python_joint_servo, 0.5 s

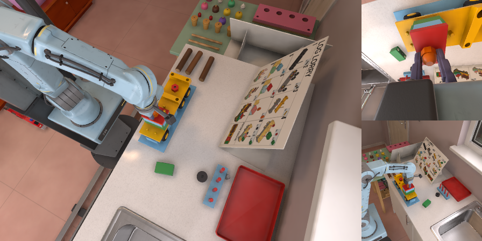R joints 13 11 22 109 -24 71 168, 470 38 158, 0 0 -100, -4 100 0, 27. Torso joints 484. Base. Camera 709 -151 769, -21 32 -92, 90 42 -6
arm.servo_j([0.230, 0.193, 0.376, 1.907, -0.426, 1.241, 2.940])
arm.gripper.move(0.027)
torso.move(0.484)
base.move(0.000, 0.000, 0.000)

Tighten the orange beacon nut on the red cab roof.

arm.servo_j([0.136, 0.189, 0.268, 1.915, -0.402, 1.237, 3.026])
arm.gripper.move(0.000)
